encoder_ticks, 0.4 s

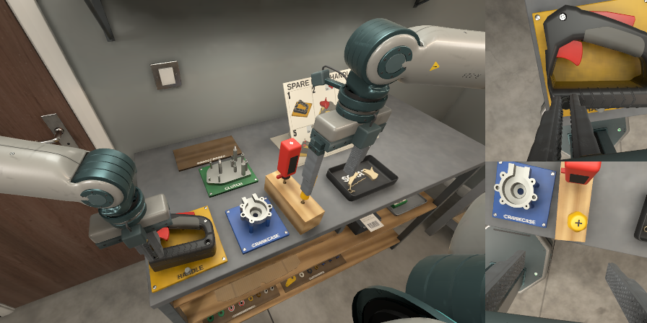R joints 115 74 -94 144 -69 96 -111, 348 -338 231, -1 0 -100, 4 -100 0, 110. L joints 104 22 -112 131 89 -68 105, 415 59 88, 0 -1 -100, -3 -100 1, 11. Torso joints 727. Base. Head -24 44. Camera 131 -36 596, 65 -29 -70, -41 -91 0
3359,2885,978,3688,1257,3143,786,110,3233,2300,771,3541,3056,1270,3247,11,727,0,0,2048,1776,2549

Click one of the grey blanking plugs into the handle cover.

3357,2885,977,3687,1256,3143,785,110,3236,2301,773,3540,3062,1269,3244,30,728,0,0,2048,1776,2549
